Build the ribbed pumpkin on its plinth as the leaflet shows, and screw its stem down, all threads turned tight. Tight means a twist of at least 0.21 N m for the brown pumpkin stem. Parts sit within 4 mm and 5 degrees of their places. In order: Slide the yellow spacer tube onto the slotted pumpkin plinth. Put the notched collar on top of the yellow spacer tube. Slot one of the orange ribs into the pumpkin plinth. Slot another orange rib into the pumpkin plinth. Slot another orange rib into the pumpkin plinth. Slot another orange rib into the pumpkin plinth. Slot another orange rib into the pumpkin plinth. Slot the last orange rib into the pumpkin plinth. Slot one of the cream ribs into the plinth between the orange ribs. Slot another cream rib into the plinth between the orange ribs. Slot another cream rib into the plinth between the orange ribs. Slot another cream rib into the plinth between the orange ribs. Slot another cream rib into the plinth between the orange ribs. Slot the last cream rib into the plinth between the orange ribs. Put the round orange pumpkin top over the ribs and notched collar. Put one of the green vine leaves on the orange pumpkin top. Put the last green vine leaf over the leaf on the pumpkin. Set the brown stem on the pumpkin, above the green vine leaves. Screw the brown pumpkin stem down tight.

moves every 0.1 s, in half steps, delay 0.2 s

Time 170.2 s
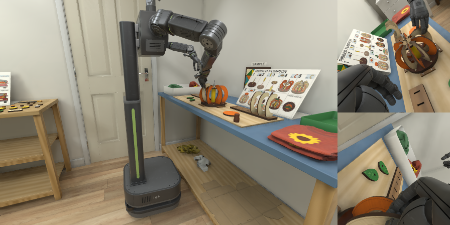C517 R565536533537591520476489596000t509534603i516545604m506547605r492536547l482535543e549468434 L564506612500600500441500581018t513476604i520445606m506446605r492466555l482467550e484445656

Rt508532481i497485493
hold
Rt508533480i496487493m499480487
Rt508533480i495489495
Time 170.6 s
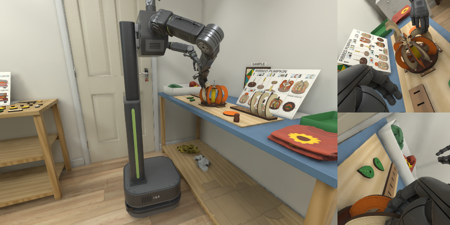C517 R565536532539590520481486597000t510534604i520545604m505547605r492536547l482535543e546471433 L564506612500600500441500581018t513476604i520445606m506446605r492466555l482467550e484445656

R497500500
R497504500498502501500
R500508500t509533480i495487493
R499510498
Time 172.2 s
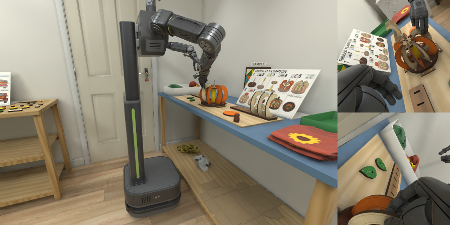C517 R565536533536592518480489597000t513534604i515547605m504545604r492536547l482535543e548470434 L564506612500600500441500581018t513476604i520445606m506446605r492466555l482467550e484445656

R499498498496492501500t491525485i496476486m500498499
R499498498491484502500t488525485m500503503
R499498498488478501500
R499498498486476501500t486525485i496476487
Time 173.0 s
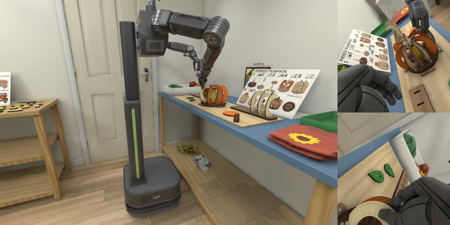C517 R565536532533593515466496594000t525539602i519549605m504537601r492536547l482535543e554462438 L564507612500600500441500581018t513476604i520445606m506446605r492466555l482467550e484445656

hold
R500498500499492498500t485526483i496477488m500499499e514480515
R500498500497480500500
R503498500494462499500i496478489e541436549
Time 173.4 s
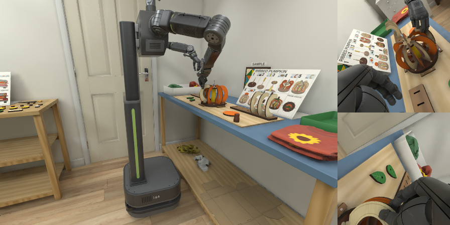C517 R565536532533593515465498594000t525539602i519549605m504537601r492536547l482535543e555461439 L564506612500600500441500581018t513476604i520445606m506446605r492466555l482467550e484445656

R506498501490448497500e536446546
R508496501489438496500
R505496504488430494500
R504494505491426495500
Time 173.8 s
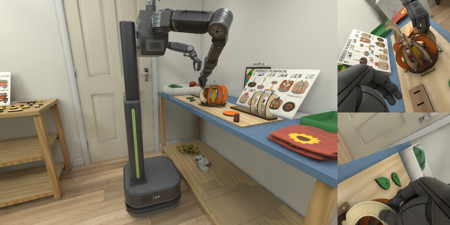C517 R566536532530594518447501585000t524539602i520550606m504539602r492536547l482535543e560453445 L564506612500600500441500581018t513476604i520445606m506446605r492466555l482467550e484445656

R505494506491428495500i495479490
R506498505494442495500e514508537
R505500506495458496500m500499500
R505500506498476497500i495481491m500495496
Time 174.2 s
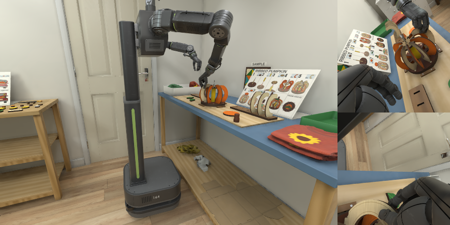C517 R566535532525594523417508555000t525539602i520550606m504538601r492536547l482535543e562454450 L563506612500600500441500581018t513476604i520445606m506446605r492466555l482467550e484445656

hold
hold
hold
R505504506501492494500
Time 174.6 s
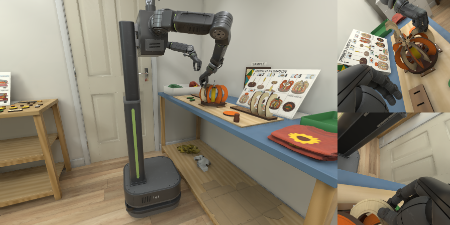C517 R566535533521594525408510539000t528539601i522550606m504533598r492536547l482535543e564454453 L563506612500600500441500581018t513476604i520445606m506446605r492466555l482467550e484445655

R506504511500486490500
R507504512499482486500
R508504514499480486500
Rt490528482i494478490m500499500
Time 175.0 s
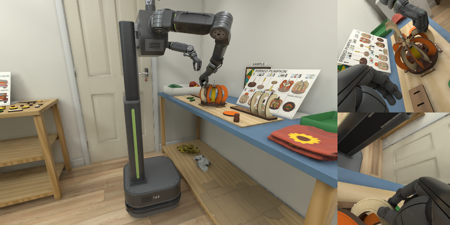C517 R566535533523594526407513534000t529540601i522550606m504532597r492536547l482535543e564454454 L563506612500600500441500581018t513476604i520445606m506446605r492466555l482467550e484445655

hold
hold
Rt489522486i496479491
hold
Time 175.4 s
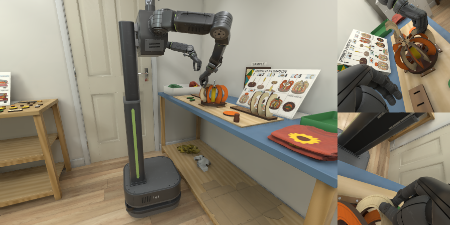C517 R567535535526593527406518528000t531547598i519548605m504531597r492536547l482535543e565453456 L564506612500600500441500581018t513476604i520445606m506446605r492466555l482467550e484445655

hold
R500500500499494496500
R501500502497488492500
R498500501491478489500t487515490m500499500
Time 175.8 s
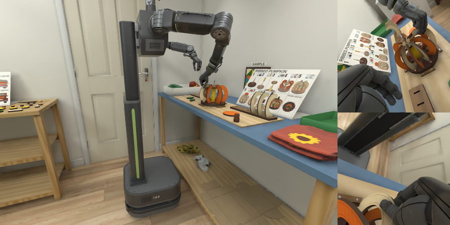C517 R568535535526593527406519527000t531551596i518543604m504531597r492536547l482535543e565454456 L563506612500600500441500581018t513476604i520445606m506446605r492466555l482467550e484445656

R496498501489472483500
R496498501491472485500
R497498500492478486500
hold
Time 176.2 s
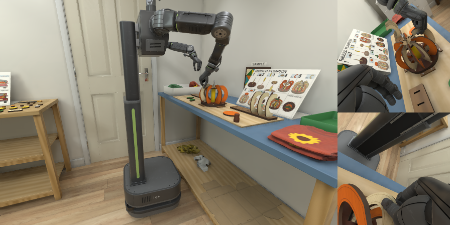C517 R568536535529592527405527513000t532552595i518541603m504530597r492536547l482535543e566452459 L564507612500600500441500581018t513476604i520445606m506446605r492466555l482467550e484445656

R499500498498494497500
hold
hold
hold
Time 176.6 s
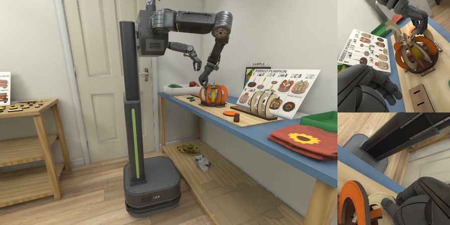C517 R568535536531591526405531505000t532552595i518541603m504530597r492536547l482535543e567451462 L564506612500600500441500581018t513476604i520445606m506446605r492466555l482467550e484445656

R500498500496498498500
R504498502492494496500e507488525
R504498502492494496500
hold
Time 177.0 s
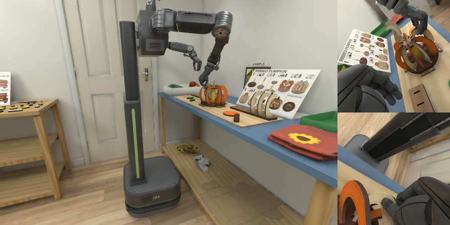C517 R568535536532591526405532504000t532552595i518541603m504530597r492536547l482535543e567451462 L564506612500600500441500581018t513476604i520445606m506446605r492466555l482467550e484445656

hold
hold
hold
R499500498
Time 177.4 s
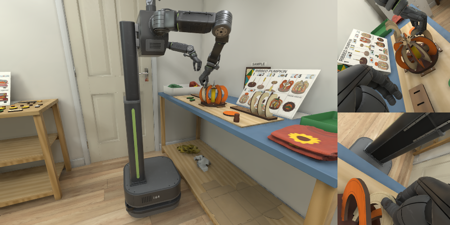C517 R569535536532592524406533501000t533552595i518541603m504530597r492536547l482535543e568449465 L564507612500600500441500581018t513476604i520445606m506446605r492466555l482467550e484445656

hold
R499502498
R498506497500498497500
R498510497
R498510497
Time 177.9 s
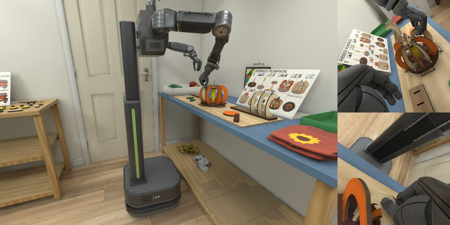C517 R569536536532592524406533501000t533552595i518541603m504530597r492536547l482535543e568449465 L564506612500600500441500581018t513476604i520445606m506446605r492466555l482467550e484445656

hold
hold
hold
R500500500503498500500
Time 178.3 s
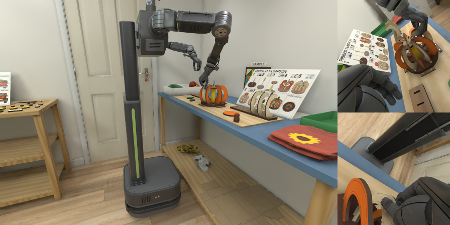C517 R569537536533591524406534500000t533552595i518540603m504530597r492536547l482535543e568450466 L563506612500600500441500581018t513476604i520445606m506446605r492466555l482467550e484445656

R497496500504496502500
R497494500
R497496500503498500500
hold
hold
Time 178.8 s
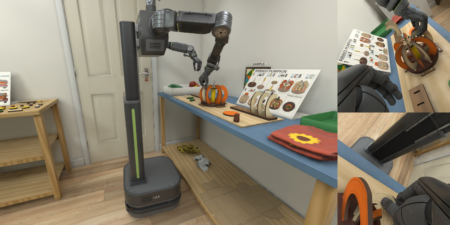C517 R569536536532591526406533499000t533552595i518540603m504530597r492536547l482535543e568450465 L564507612500600500441500581018t513476604i520445606m506446605r492466555l482467550e484445656

hold
R499502498
R502504499
R499508498
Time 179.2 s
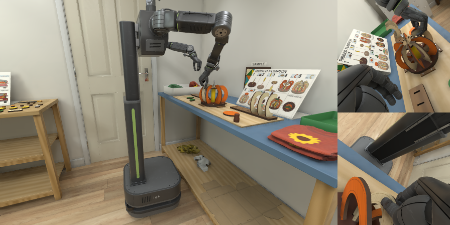C517 R569536536532591526406533499000t533552595i518540603m504530597r492536547l482535543e568450465 L564506612500600500441500581018t513476604i520445606m506446605r492466555l482467550e484445656

R499508498
hold
hold
hold
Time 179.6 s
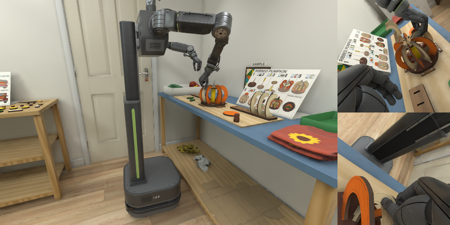C517 R569538536532591526406533499000t533552595i518540603m504530597r492536547l482535543e568451465 L564506612500600500441500581018t513476604i520445606m506446605r492466555l482467550e484445656

R502502499500500503500
R506504501498500507500
R508504501496500508500
R507504502497500510500t488515491
R506504501t486508497i499492496m500505503r500499501l500500501
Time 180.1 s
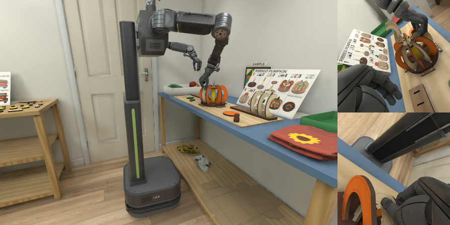C517 R569538536530592526405532499000t533552595i518540603m504530597r492536547l482535543e568452466 L564506612500600500441500581018t513476604i520445606m506446605r492466555l482467550e484445656

R502504499t482490506i501503501m501515507r500499505l501499505
R498502497501508502500t482477509i502511502m501520508r500497506l500499504
R495500496502516503500t481473509i503512502m501517506r500499507l501498506
R494500495505526504500t478473507i503513502
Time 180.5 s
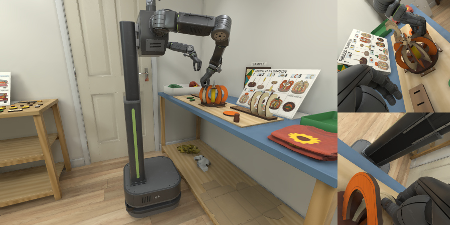C517 R571539537526593525404528498000t532551596i517541603m504535599r492535548l482535544e568454467 L564507612500600500441500581018t513476604i520445606m506446605r492466555l482467550e484445656

R492502493506532505500t479480503i503511502m500504501l500499502
R491500495508538504500t482488500i503507501l500500501e495500474
R494498495509540505500t483493499i502503500e495496474
R492496496509540505500t485496499e494498472
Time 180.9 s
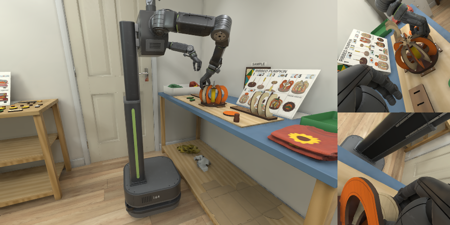C517 R570540536527593523404525512017t520523605i520554605m505551605r492534555l482533550e567454464 L564506612500600500441500581018t513476604i520445606m506446605r492466555l482467550e484445656

R494496495509538505500t498510498i499495499m500496499e492498471
R495496496509538505500t507525493i497488497m500491496r500500498l500500498e492502473
R495498496508538507500t511537484i497482494m499485492
R492498496508540507500t508534483i497481493m499486492r500500497l501500498
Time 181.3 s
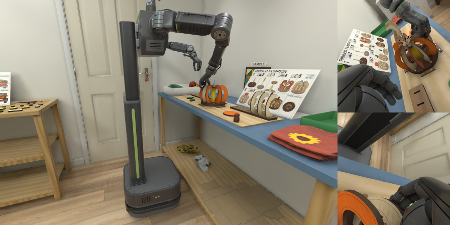C517 R569539535530593521409521537022t508519605i521557605m505551605r492534555l482533550e566454458 L564506612500600500441500581018t513476604i520445606m506446605r492466555l482467550e484445656

R494498495509540505500t501518491i499490496m499493497l501500498
R494498495509540505500t496483507i500504502m501514507r500500502l500500502
R495498494508538504500r500500502l500500502
R494498495508538504500m500514505
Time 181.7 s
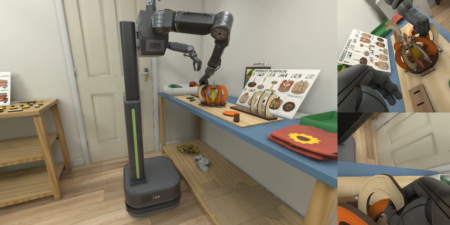C517 R568539535531593518420515559000t516544598i520548604m504536598r492534552l483533548e564454454 L564506612500600500441500581018t513476604i520445606m506446605r492466555l482467550e484445656

R496498495509540505500m501505501r500500501l500500501
R495498496509540505500e488512479
R495498496509540505500
R495498496509540505500
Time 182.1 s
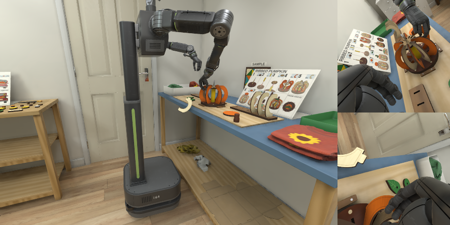C517 R568539534533593515437510577012t512528604i520552605m504552605r492534555l482533550e563453451 L564506612500600500441500581018t513476604i520445606m506446605r492466555l482467550e484445656

R495498496509538505500
R495498496508532504500
R496498495507526502500
R498498497504516502500
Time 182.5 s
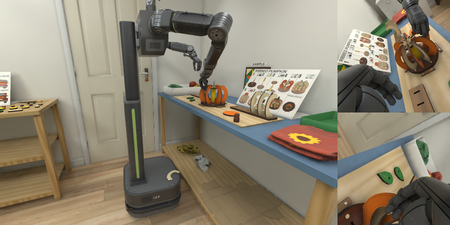C517 R567539533533594512457504590013t512527604i520552605m505552605r492534555l482533550e559458445 L564506612500600500441500581018t513476604i520445606m506446605r492466555l482467550e484445656

R499500498
hold
hold
hold
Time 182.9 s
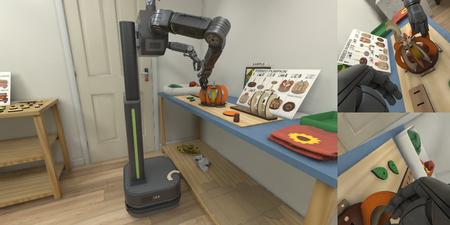C517 R567539533532594511468500595013t512527604i520552605m505552605r492534555l482533550e556462441 L564506612500600500441500581018t513476604i520445606m506446605r492466555l482467550e484445656

R492484496 L489506499500498500500
R487466493500504500500 L476514498500496500500
R485450487500516503500 L452530500500492500500
R486444478499530506500 L432544500500488500500
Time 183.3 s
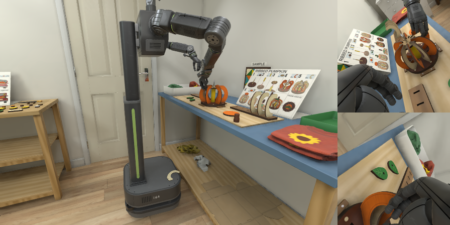C517 R567538533532594511468500595013t512527604i520552605m505552605r492534555l482533550e556462441 L563507612500600500441500581018t513476604i520445606m506446605r492466555l482467550e483445656

R494452466499550511500 L416556502500486500500
R504464456498566517500 L407564501500484500500
R510476451499576518500 L407564501500484500500
R514484449502580519500 L416558499500484500500
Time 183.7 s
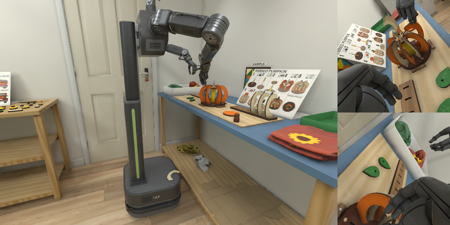C517 R565529528529596503489500599013t512527604i520552605m505552605r492534555l482533550e552461435 L551516613500600500435500576018t513476604i520445606m506446605r492466555l482467550e474447657

R514494449505580519500e472506471 L436544499500488500500
R514502449506580518500 L456530499500492500500
R515514448508580517500 L476514498
R514524449511580514500
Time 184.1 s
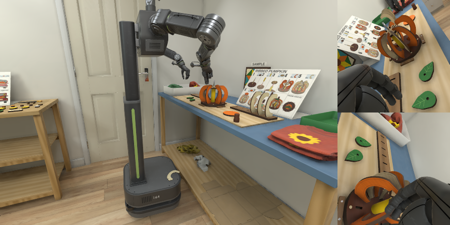C517 R567527519516598493537500593013t512527604i520552605m505552605r492534555l482533550e546463428 L537525613500600500428500570018t513476604i520445606m506446605r492466555l482467550e462449658

R512530447513578513500
R510532451513572510500 L497500500
R507528459511558507500
R504520472506540505500
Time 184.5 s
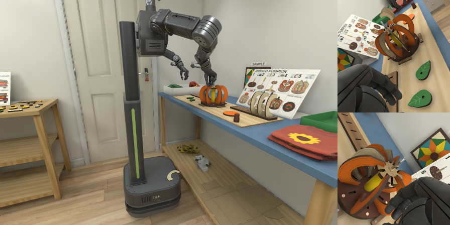C517 R569531510504600496576500564013t512527604i520552605m505552605r492534555l482533550e541466425 L536527613500600500428500569018t513476604i520445606m506446605r492466555l482467550e460449658

R501510484504522502500
hold
R499500498
hold
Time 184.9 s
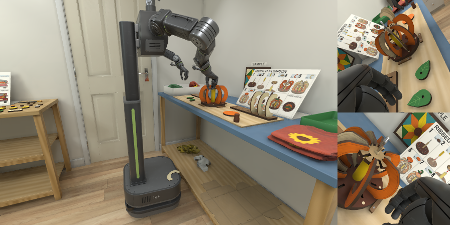C517 R570534505500600500589500545013t512527604i520552605m505552605r492534555l482533550e538468423 L535527613500600500428500569018t513476604i520445606m506446605r492466555l482467550e460449658

hold
Rt500499500i500502500
Rt500491502i500511502m499495497
Rt500478502i498524502m499485480
Rt500469500i497531500m500484466
Rt500471497i494526496m501492466
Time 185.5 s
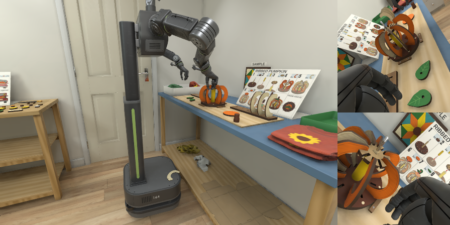C517 R570534506500600500590500545019t512522605i520558607m505549603r492534555l482533550e538468423 L535527613500600500428500569018t513476604i520445606m506446605r492466555l482467550e460449658

Ri495515496m501498479
hold
Rm500500495
Ri499501500
